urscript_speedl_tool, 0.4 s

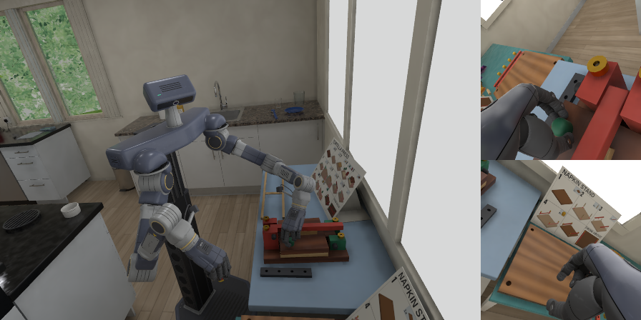R -153 644 571, 0 100 0, 95 0 -32, 18, tips 15 24 125, 16 69 125, 7 44 74, -10 40 66, -22 39 59. L 102 794 849, 0 100 1, 60 0 80, 23, tips 17 -32 124, 23 -69 125, 6 -72 125, -9 -40 64, -21 -40 57. Base. Camera 887, -6 43 90, 99 13 0

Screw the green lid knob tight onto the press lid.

speedl(in_tool([-0.001, 0.000, 0.000, 0.00, 0.00, 0.00]), a=5) # right
rq_move(208) # right
set_thumb([0.000, 0.000, 0.000]) # right
set_index([0.000, 0.000, 0.000]) # right
set_middle([0.000, 0.000, 0.000]) # right
set_ring([0.000, 0.000, 0.000]) # right
set_little([0.000, 0.000, 0.000]) # right
speedl(in_tool([0.004, -0.004, -0.001, 0.00, 0.00, -1.94]), a=5) # left
rq_move(203) # left
set_thumb([0.000, 0.000, 0.000]) # left
set_index([0.000, 0.000, 0.000]) # left
set_middle([0.000, 0.007, 0.000]) # left
set_ring([0.000, 0.000, 0.000]) # left
set_little([0.000, 0.000, 0.000]) # left
set_base([0.000, 0.000, -0.002])
